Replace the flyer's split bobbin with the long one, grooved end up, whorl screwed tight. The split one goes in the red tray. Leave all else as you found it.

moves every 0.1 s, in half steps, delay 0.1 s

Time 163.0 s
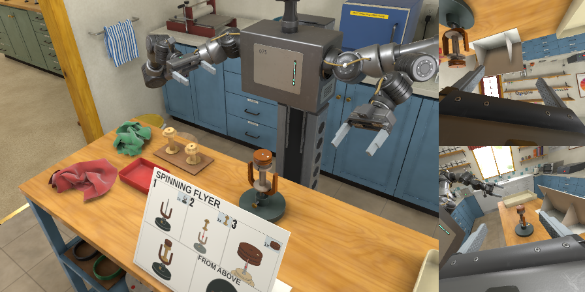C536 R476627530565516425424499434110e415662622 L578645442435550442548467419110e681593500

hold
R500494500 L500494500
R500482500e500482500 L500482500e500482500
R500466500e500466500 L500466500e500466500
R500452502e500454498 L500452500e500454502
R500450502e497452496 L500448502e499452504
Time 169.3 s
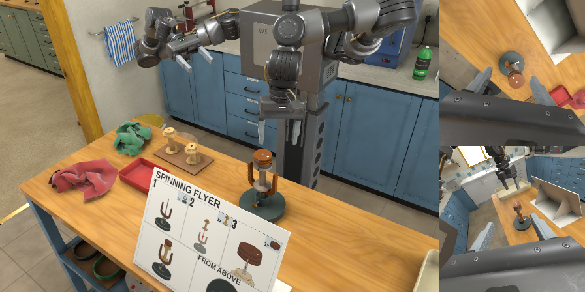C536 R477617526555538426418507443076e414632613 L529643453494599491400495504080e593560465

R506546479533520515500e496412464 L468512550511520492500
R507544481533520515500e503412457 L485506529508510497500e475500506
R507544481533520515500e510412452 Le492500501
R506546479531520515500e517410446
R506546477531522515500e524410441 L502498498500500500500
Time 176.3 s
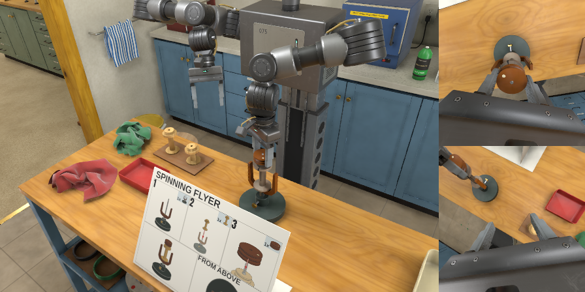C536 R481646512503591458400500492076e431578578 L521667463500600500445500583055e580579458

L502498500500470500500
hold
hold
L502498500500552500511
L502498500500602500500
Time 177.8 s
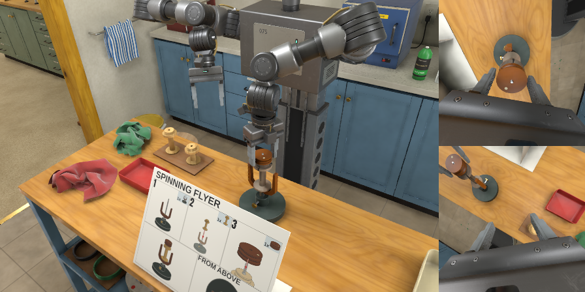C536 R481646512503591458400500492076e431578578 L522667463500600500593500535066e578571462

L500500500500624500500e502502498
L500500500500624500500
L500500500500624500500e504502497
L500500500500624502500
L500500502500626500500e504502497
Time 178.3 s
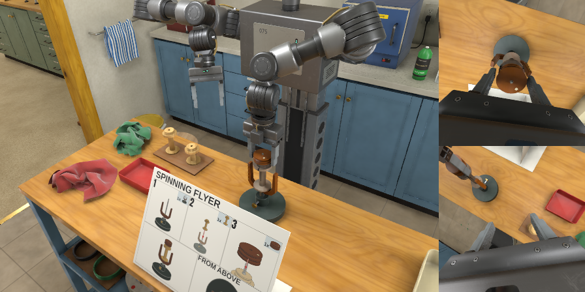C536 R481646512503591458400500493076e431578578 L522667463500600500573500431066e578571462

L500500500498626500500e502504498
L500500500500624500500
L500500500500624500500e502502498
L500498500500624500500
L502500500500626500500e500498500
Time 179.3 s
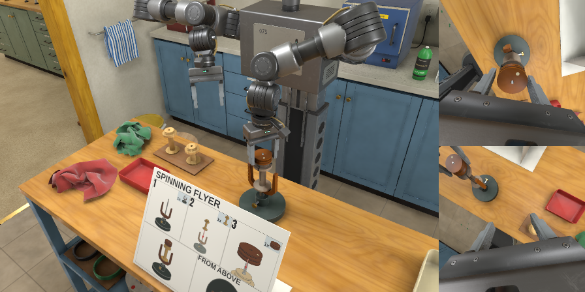C536 R481646512503591458400500492076e431578578 L522667463500600500408500460058e578571462

L502500500500374500490
L502500500500374500490
L502500500500374500490e505516491
L502500500500374500500
L502500500500374500500
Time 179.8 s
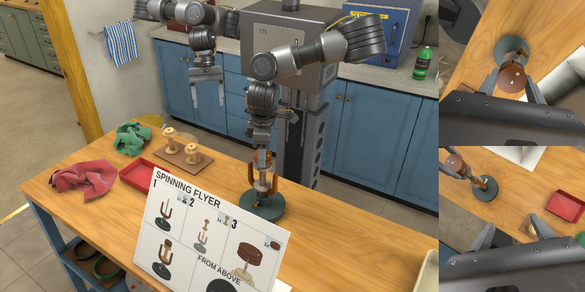C536 R481646512503591458400500493076e431578578 L522667463500600500492500400054e580576459

L502500500500374502500e503508495
L502500500500376502500e502498500
L502500500500376500500
L502500500502376500500e500498500
L502500500500374502500e500494502
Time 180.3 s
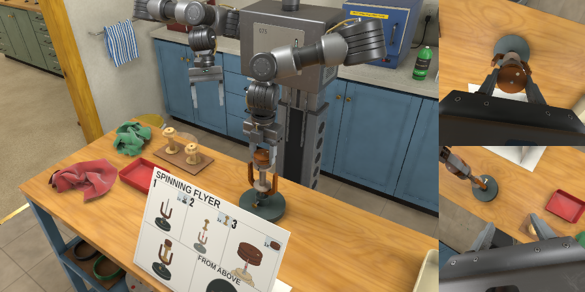C536 R481646513503591458400500493076e431578578 L522667463500600500586500449054e580578458

L502500500500376500500
L502500500500376500500e502500500
L502500500500376500500e500496502
L502500500500376500500
L502500500500374500500e500496502
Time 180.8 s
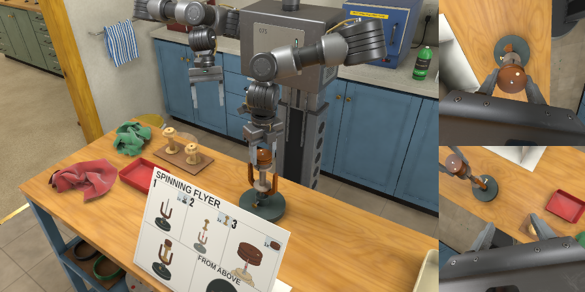C536 R481646512503591458400500492076e431578578 L522667463500600500583500556054e580578459

L502498500500376500500
L502498500500374500500e500500500
L502498500500374500500e500494502
L502498500500376500500
L502498500500376500500e502506498
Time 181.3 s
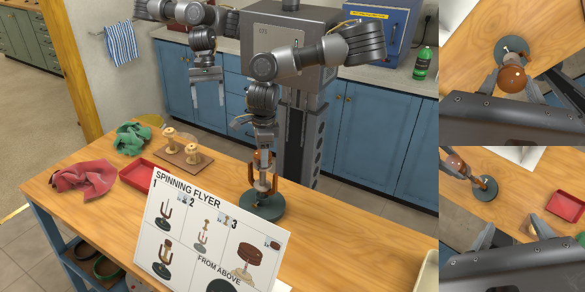C536 R481646512503591458400500493076e431578578 L521667463500600500486500599054e580578459

L502498500500382500500
L502498500500424500500
L502498500500470500500
hold
hold
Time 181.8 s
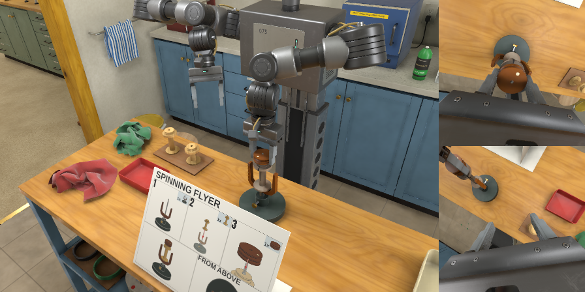C536 R481646512503591458400500492076e431578578 L522667463500600500420500560054e580580458

L502500500500550500512
L502500500500600500500e495480509
L502498500500624500500
L502498500500628500500
L502498500500630500500
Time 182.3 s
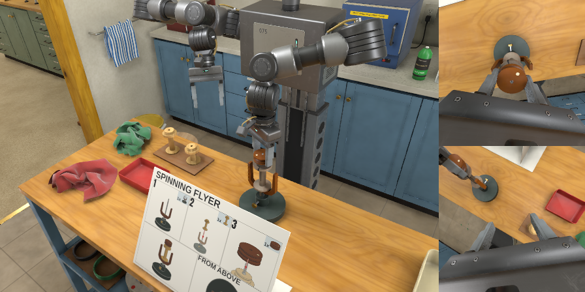C536 R481646512503591458400500493076e431578578 L521667463500600500463500593054e580577459

L502498500500628500500e496478511
L500500502500626500500
L498500502498624500500
L498500502500624500500e496478513
L500500500500626500500
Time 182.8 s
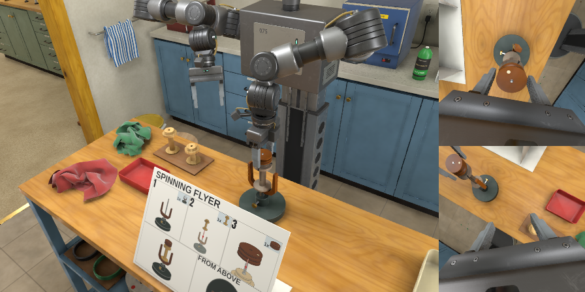C536 R481646512503591458400500492076e431578578 L522667463500600500568500573066e579573461

L502500500500626500500e501492504
L500498500500624500500
L500500500500624500500e502504498
L500500500500624500500
L500500500500626500500
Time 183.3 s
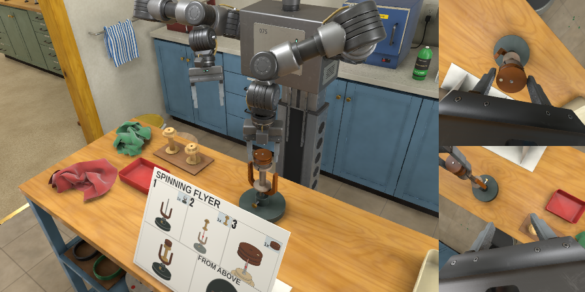C536 R481646512503591458400500492076e431578578 L522667463500600500595500470066e578571463

L500498500500624500500e504502497
L500500502500624500500
L502500500500626500500e503504495
L500500500500624502500
L500500500500624500500
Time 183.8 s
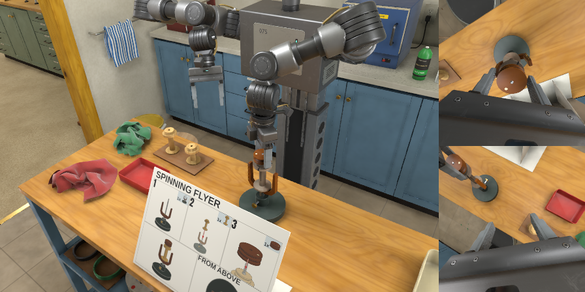C536 R481646512503591458400500493076e431578578 L522667463500600500513500401066e578571462

L500500500500626500500e500504498
L498498502500626500500
L500500500500624500500e502504498
L500500500500608500460e502504498
L502500500500526500460
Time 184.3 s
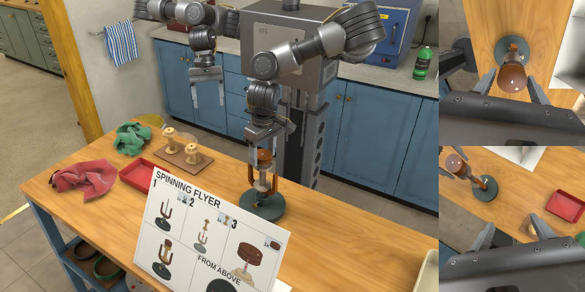C536 R481646512503591458400500493076e431578578 L522667463500600500417500444066e578570463

L500500500500434500460
L500500500500386500460
L502500500500374500490
L502500500500374500490
L502500500500374500490
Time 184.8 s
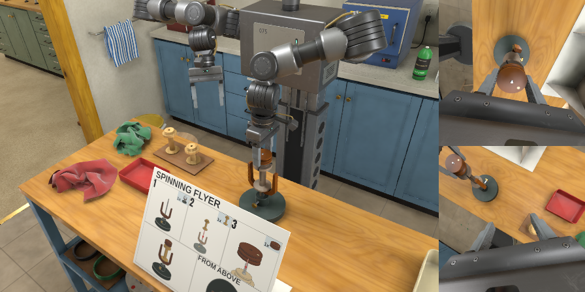C536 R481646512503591458400500493076e431578578 L522667463500600500449500414055e579575460

L502500500500374500500e503514493
L502500500500374500500e501508496
L502500500500374500500e498496502
L502500500500374500500
L502500500500374502500e502502500
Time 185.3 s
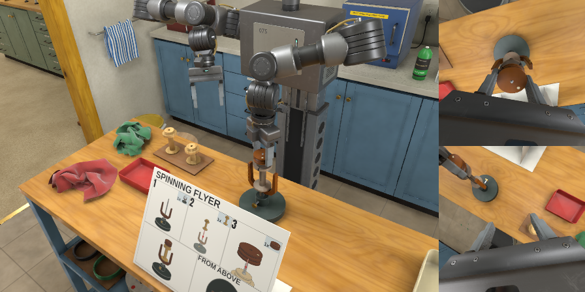C536 R481646512503591458400500493076e431578578 L522667463500600500555500417055e580577459

L502500500500376502500e502496502
L502500500500374500500
L502500500500374500500e502498500
L502500500500374502500e500494502
L502500500500376500500
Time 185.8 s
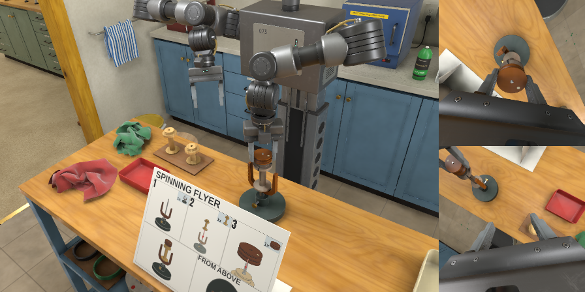C536 R481646512503591458400500493076e431578578 L522667463500600500599500514055e580578459

L502500500500374500500e502500500
L502500500500374502500e502498500
L502500500500376500500
L502500500500376500500e502498500
L502500500500376500500e500496502
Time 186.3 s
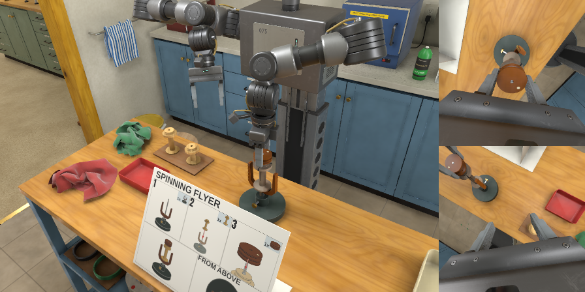C536 R481646512503591458400500493076e431578578 L521667463500600500530500595055e580578458

L502500500500374500500
L502500500500374500500
L502500500500384500500e500506498
L502500500500424500500
L502500500500470500500
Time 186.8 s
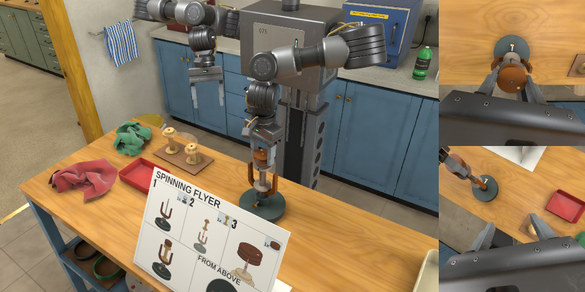C536 R481646512503591458400500492076e431578578 L522667463500600500428500570055e580580458

hold
hold
L502500500500550500511
L502500500500600500500e497480509
L502500500500626500500
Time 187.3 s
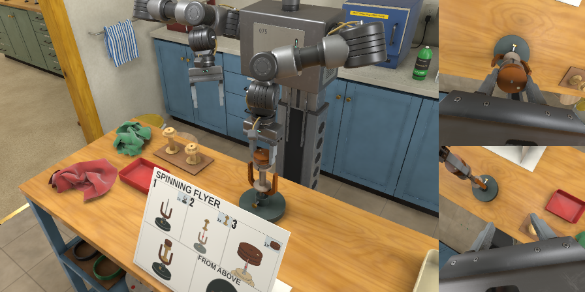C536 R481646512503591458400500493076e431578578 L522667463500600500427500568055e580579458

L500500500498626500500
L500500502500626500500e496480511
L498500502500626500500
L500500500500624500500
L500500500500624500500e496480511
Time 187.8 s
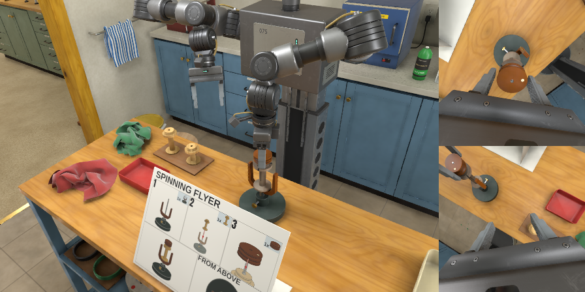C536 R481646512503591458400500492076e431578578 L522667463500600500531500595066e579574461

L500500500500626500500
L500500500498626500500e499492504
L500500500498626500500
L500500500500624500500
L500498500500624500500e502502498
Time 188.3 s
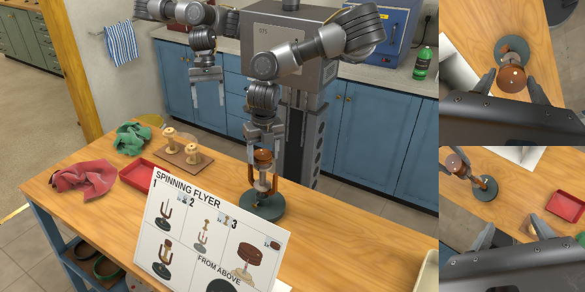C536 R481646512503591458400500493076e431578578 L522667463500600500599500514066e578571462

L500498500500624500500
L502500500500626500500e502504498
L500500500500626500500
L500500502500624500500e502502500
L500500502500624500500e502504498
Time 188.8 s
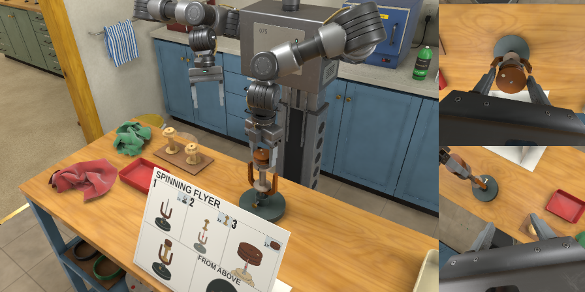C536 R481646512503591458400500492076e431578578 L522667463500600500555500416066e578570462

L500500500500626500500
L500500500500626500500e502502498
L500500500500624500500
L500500500500624500500e500498500
L500498500500624500500e504502497
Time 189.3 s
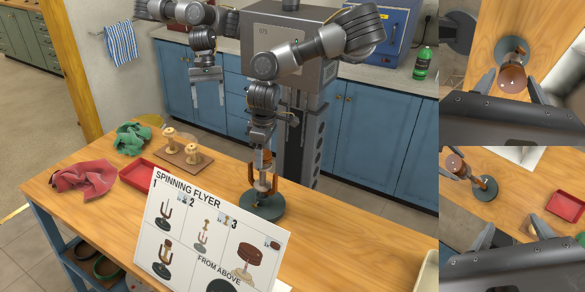C536 R481646512503591458400500493076e431578578 L522667463500600500449500414066e578571462

L500500500500608500460
L500500500500524500460
L500498500500434500460
L502500502500386500460
L502500502500376500490
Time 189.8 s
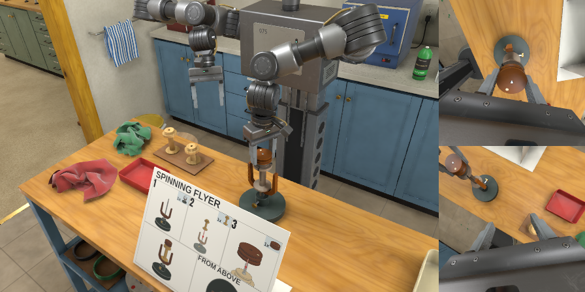C536 R481646512503591458400500493076e431578578 L522667463500600500417500444054e579572462

L500500502500374500490e503516491
L500500500500374500490
L500500500500374500500
L500500500500376500500
L500500500500376500500e502504498
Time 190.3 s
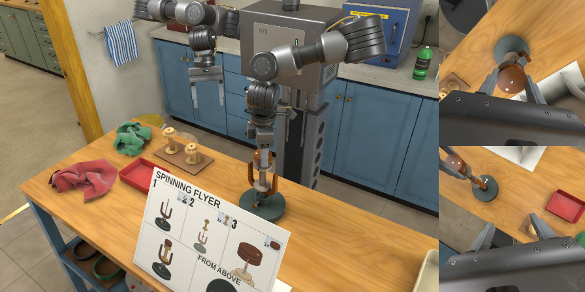C536 R481646512503591458400500493076e431578578 L522667463500600500514500401053e580577459

L500500500500374500500e502494502
L500500500500376500500
L502500500500374500500e504500499
L502500500500374502500e502494502
L502500500500376500500
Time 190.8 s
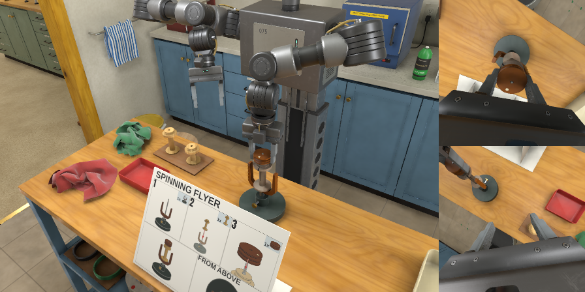C536 R481646512503591458400500492076e431578578 L522667463500600500595500470053e580578459

L502500500500376500500e502500500
L502500500500374500500e502496502
L502500500500374500500
L502500500500376500500e502498500
L502500500500374500500e500494502
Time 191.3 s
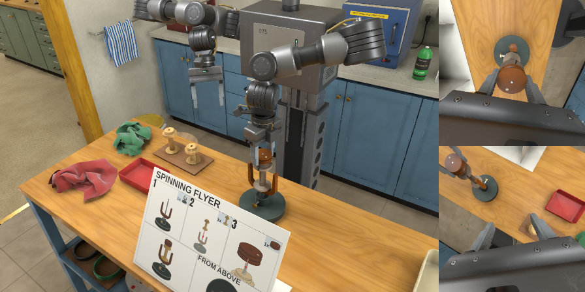C536 R481646512503591458400500493076e431578578 L521667463500600500569500573053e580578458

L502500500500374500500
L502500500500374500500e502498500
L502500500500376500500
L502500500500374500500e502504498
L502498500500384500500
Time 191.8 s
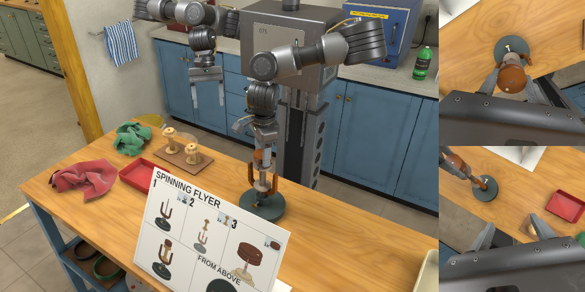C536 R481646512503591458400500493076e431578578 L521667463500600500464500593053e580578458

L502500502500424500500
hold
hold
hold
L502500502500548500513
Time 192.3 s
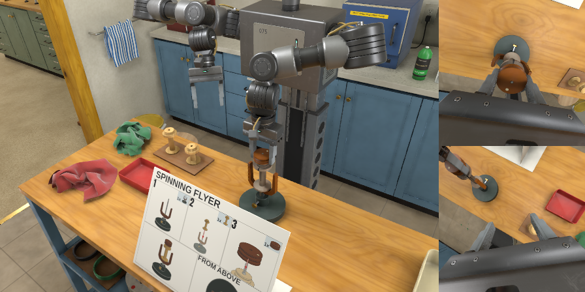C536 R481646512503591458400500492076e431578578 L521667463500600500420500560053e580580458

L502500502500594500500e497486507
L502498500500616500500
L500498500500618500500
L500500500500620500500e496480511
L500500500500620500500
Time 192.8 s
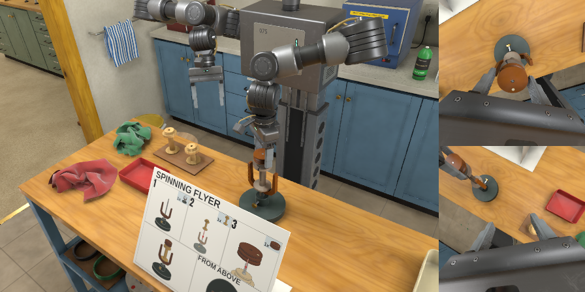C536 R481646512503591458400500492076e431578578 L522666463500600500481500598066e580577459

L498498500498618500500
L498498502498618500500e496480511
L500500502500616500500
L500500500500618500500
L500500500500618500500
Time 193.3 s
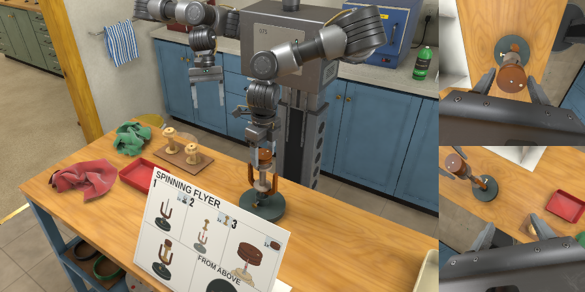C536 R481646512503591458400500492076e431578578 L522667463500600500577500564066e579572462

L502500500500618500500e500494502
L500500500500616500500
L500500500500616500500e502504498
L500498500500618500500
L500500500500618500500
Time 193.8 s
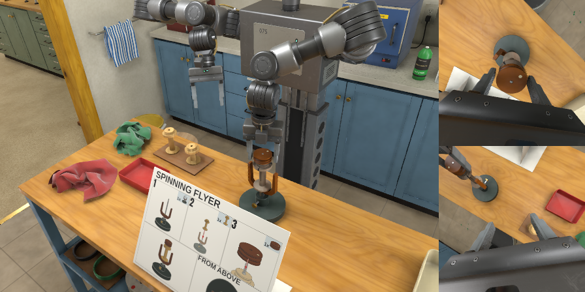C536 R481646512503591458400500493076e431578578 L522667463500600500593500464066e578571462

L500500500500618500500e500500498
L500500502500618500500
L500500500500616500500e502502498
L500500500500618500500e502502500
L500500500500618500500
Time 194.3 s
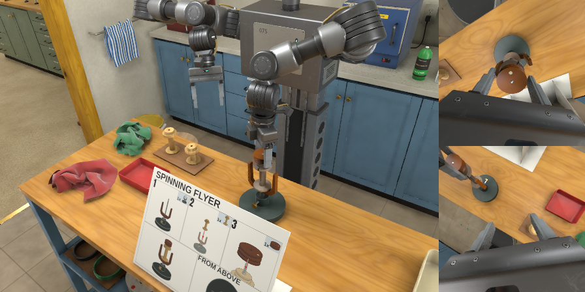C536 R481646512503591458400500493076e431578578 L522667463500600500515500401066e578570463

L500498500500620500500e504502497
L500498500500618500500
L502500500500616500500
L500500500500618500500e502500500
L500500502500612500460
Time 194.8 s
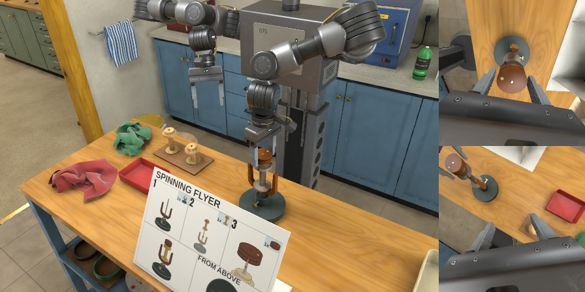C536 R481646512503591458400500493076e431578578 L522667463500600500421500439066e578570463

L500500500500570500460
L500500500500528500460
L502500500500504500460
L502500500500500500490
L502500500500500500490
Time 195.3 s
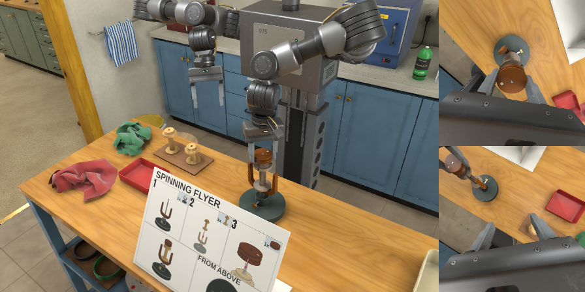C536 R481646512503591458400500493076e431578578 L522667463500600500401500488055e578570463

L502500500500500500490
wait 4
L502500500500452500500
L502500500500402500500
L502500500500380500500
L502500500500380500500
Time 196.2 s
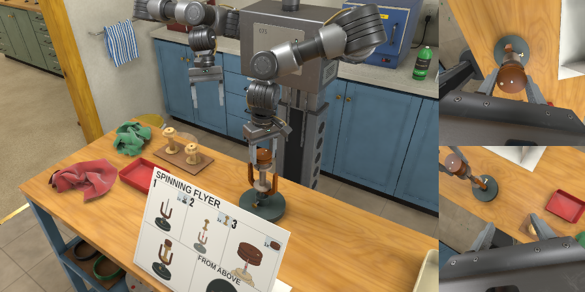C536 R481646512503591458400500493076e431578578 L522667463500600500415500447055e579572462

L502500500500380500500
L502500500500380500500
L502500500500378500500e503514493
L502500500500380500500
L502500500500380500500e501508496
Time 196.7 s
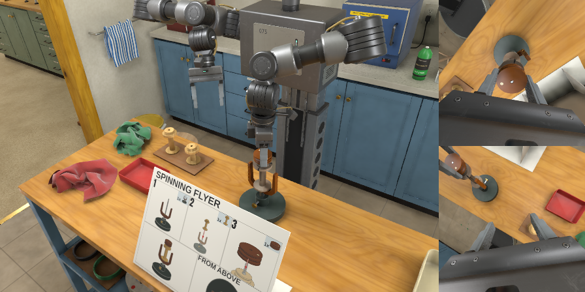C536 R481646512503591458400500492076e431578578 L522666463500600500507500400055e580577459

L502500500500378502500e502498500
L502500500500380502500
L502500500500380500500e502504498
L502500500500378500500e500496502
L502500500500378500500
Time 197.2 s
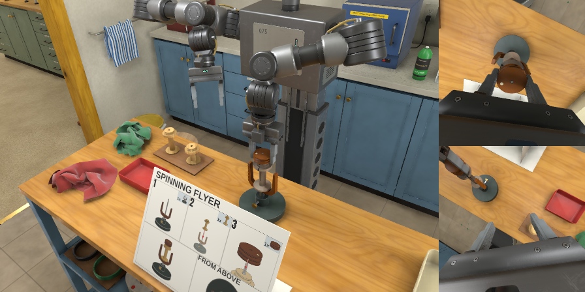C536 R481646512503591458400500493076e431578578 L522666463500600500591500460055e580578458

L502500500500380500500e502500500
L502500500500378502500e500494502
L502500500500380500500
L502500500500380500500e502500500
L502500500500378502500e502496502
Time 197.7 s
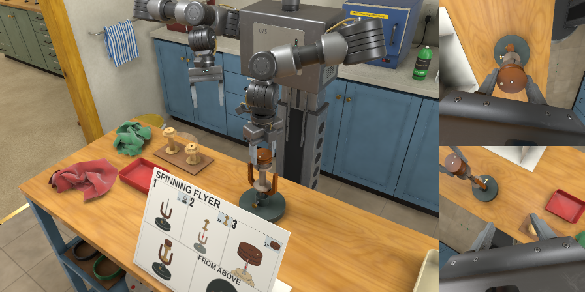C536 R481646512503591458400500493076e431578578 L522666463500600500579500561055e580578459

L502500500500378500500
L502500500500380500500e502502498
L502500500500380500500e500494502
L502500500500380500500
L502500500500388500500
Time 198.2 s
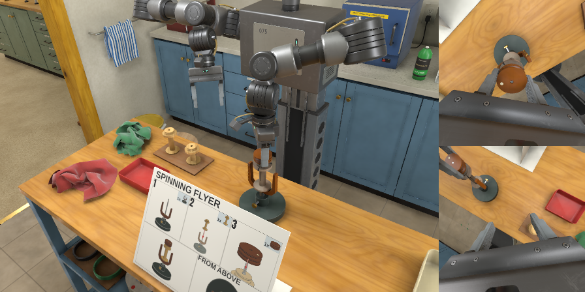C536 R481646512503591458400500493076e431578578 L521666463500600500482500598055e580577459

L502498500500428500500
hold
L502496502
L502494500
L502494500500500500500
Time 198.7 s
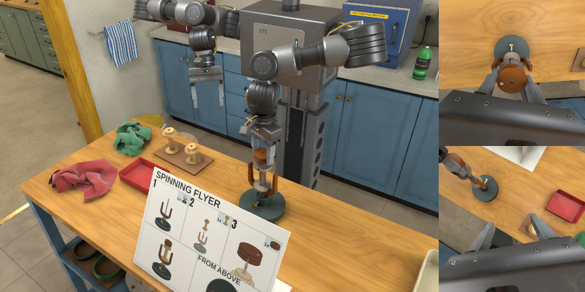C536 R481646512503591458400500492076e431578578 L522666463500600500443500582055e580579458

hold
hold
hold
R515504481500496500500e514490485 L502476502e500468514
R532508462500494500500e529482469 L502452500e504444524
R551510441498490500500e542490448 L505436495498498500500e512444522
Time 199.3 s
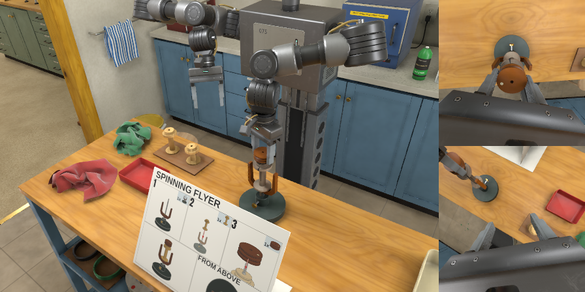C536 R482647511504591458400500492076e432577577 L522664463500600500442500582055e581577459

R561512429498486500500 L514440485498496502500e523458514
R565516420498484500500 L531454458495488505500
R565518418498486498500 L549472431489480508500
R565516418498486498500 L560486414488474510500
R567516419498486500500 L566492410488472512500
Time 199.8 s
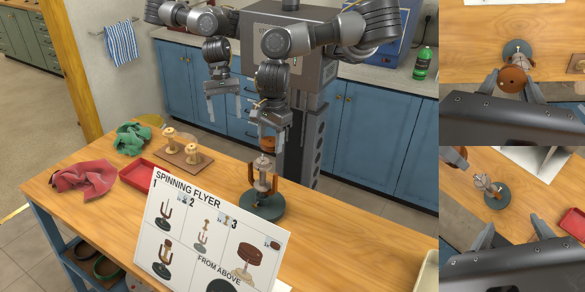C536 R497650493509590458402500480076e445578561 L528651455496600496436501577055e590568461

R567516419498484500500 L568492409488472514500
R565516420498484498500 L568492409486472515500e588512491
R564514422496486499500 L566492410486472515500e583512496
R560514427496486499500 L564492410488472514500e579518497
R550512439498488500500 L566492410489474516500e577526497
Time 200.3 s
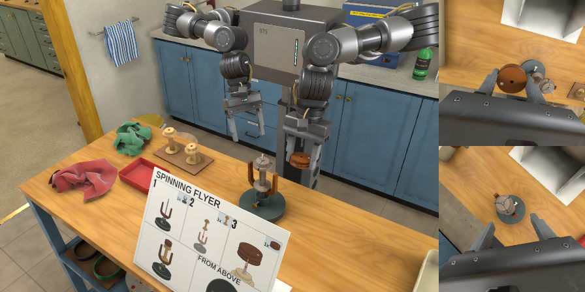C536 R514654472515590458406500467076e462584546 L545649432487598483419499558055e612571458

R537508455498492500500 L564492414489474516500e573532498
R520504476 L553492430492478514500
L538494449494484511500
L518496473
hold
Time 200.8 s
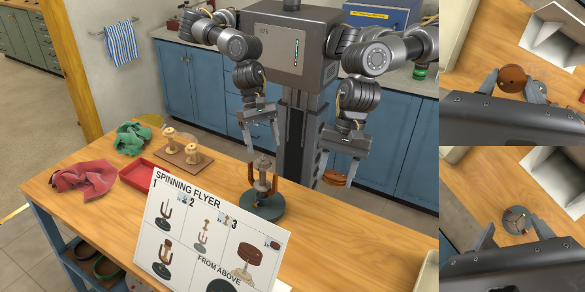C536 R523656462517589458408500461076e473586540 L560648412479594472409492541055e629578457

hold
hold
hold
hold
hold
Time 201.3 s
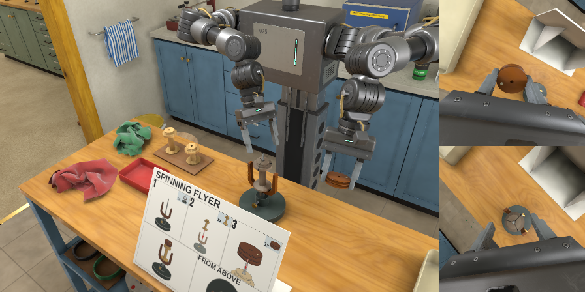C536 R522656462517589458408500462076e473586540 L561648410479593471409492540055e630579457

L496498503
R498500502 L496498503
L498498502
hold
hold
